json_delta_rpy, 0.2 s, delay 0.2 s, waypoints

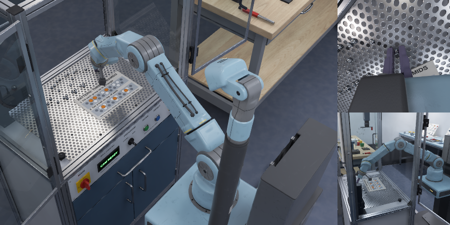R 769 -169 816, 40 -19 -90, -41 -91 1, 11. Base. Camera -320 782 2100, 41 -54 -73, -78 -63 3

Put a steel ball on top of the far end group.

{"arm": {"position": {"x": -1.9, "y": 15.2, "z": 26.1}, "rotation": {"roll": 0.1, "pitch": -0.5, "yaw": 0.0}, "grip": 0.11}}
